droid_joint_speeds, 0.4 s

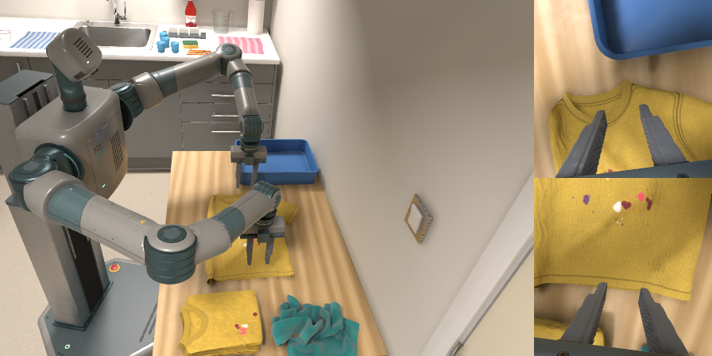R joints 94 26 -101 94 -87 80 -39, 628 -99 853, 0 0 -100, 96 29 0, 45. L joints 109 48 -121 120 -85 70 -7, 513 261 853, -3 -1 -100, 96 28 -3, 46. Torso joints 630. Base. Camera 704 -914 1798, -7 79 -61, 98 16 8

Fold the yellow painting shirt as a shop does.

[-0.09, -0.10, -0.01, -0.25, -0.03, -0.04, -0.13, 0.65, -0.09, -0.03, -0.04, -0.14, -0.09, -0.09, -0.08, 0.64, 0.001, 0.000, 0.000, 0.000]
